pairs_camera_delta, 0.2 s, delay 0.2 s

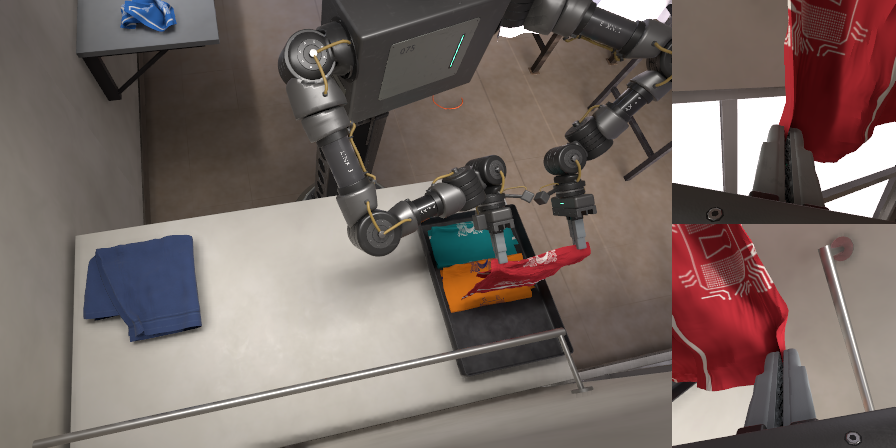R 394 81 1045, 21 98 6, 2 6 -100, 2. L 596 48 1075, 21 98 6, -3 -6 100, 2. Base. Camera 2089, 7 -40 -91

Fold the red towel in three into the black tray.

R: position x=+0 y=+0 z=+0 rotation rx=-0.1 ry=+0.0 rz=+0.0 grip=-2 | L: position x=+0 y=+0 z=+0 rotation rx=+0.0 ry=+0.0 rz=-0.1 grip=-2 | base forward=+0 left=+0 turn_left=+0.0
